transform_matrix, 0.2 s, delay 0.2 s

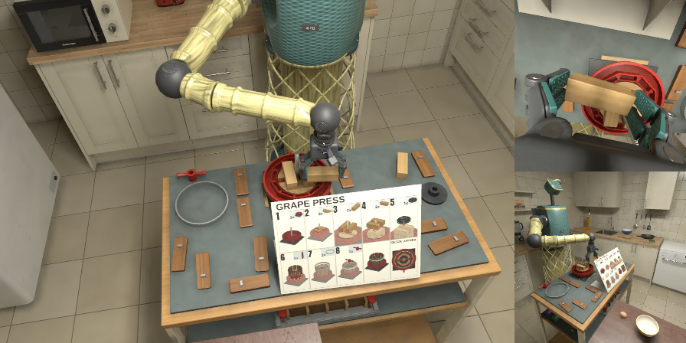R 689 59 1041, 1 1 -100, 7 -100 -1, 99. Base. Camera 1598 35 2110, -64 -13 -76, -11 99 -8
matrix: 0.997 0.074 0.005 0.689 0.074 -0.997 0.012 0.059 0.006 -0.012 -1.000 1.041; gripper: 0.099
base: 0.000 0.000 0.000

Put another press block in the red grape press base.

matrix: 0.972 0.233 -0.008 0.678 0.233 -0.972 0.009 -0.013 -0.006 -0.010 -1.000 1.042; gripper: 0.089
